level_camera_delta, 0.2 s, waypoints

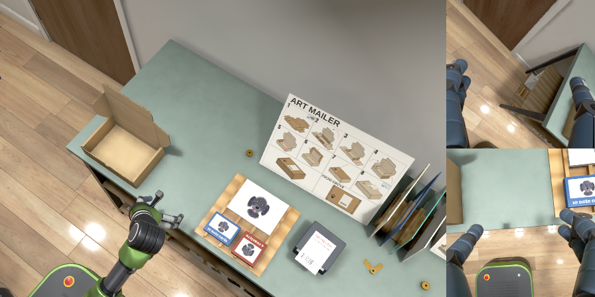R -186 1265 416, 31 85 43, 82 0 -58, 99, tips 0 -59 145, 12 57 147, -12 57 147. L -815 1187 828, 31 67 67, 92 -40 -2, 126, tips 0 75 145, 12 -74 146, -12 -74 146. Base. Camera 2207, 0 90 44, 100 0 0

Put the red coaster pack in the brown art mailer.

R500500500500500500501t500500500i500500500m500500500 L501500500500500500500t500499500i500500500m500501500 B513449499
